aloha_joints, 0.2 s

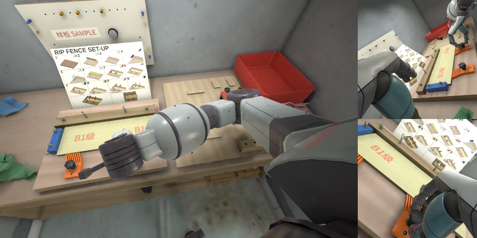R joints 65 29 -82 135 18 -111 95, 452 23 88, -1 1 -100, 99 -14 -1, 26, tips 21 34 153, 35 81 155, 9 81 154. L joints 84 77 -74 79 144 -74 -87, 636 511 241, 9 -33 -94, -22 91 -34, 119, tips 21 14 152, 30 -130 154, 6 -130 154. Torso joints 528. Base. Head -27 54. Camera 143 -34 654, 53 -27 -81, -46 -89 0
[1.471, 1.341, -1.294, 1.372, 2.510, -1.294, -1.520, 1.00, 0.021, 0.014, 0.152, 0.030, -0.130, 0.154, 0.006, -0.130, 0.154, 1.141, 0.515, -1.438, 2.353, 0.305, -1.933, 1.656, 0.22, 0.021, 0.034, 0.153, 0.035, 0.081, 0.155, 0.009, 0.081, 0.154, 0.528, 0.000, 0.000, 0.000, -0.478, 0.937]

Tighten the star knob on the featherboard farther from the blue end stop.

[1.472, 1.342, -1.294, 1.374, 2.510, -1.293, -1.518, 1.00, 0.021, 0.014, 0.152, 0.030, -0.130, 0.154, 0.006, -0.130, 0.154, 1.238, 0.513, -1.535, 2.349, 0.360, -1.925, 1.756, 0.29, 0.021, 0.030, 0.153, 0.034, 0.086, 0.154, 0.009, 0.086, 0.154, 0.528, 0.000, 0.000, 0.000, -0.477, 0.937]
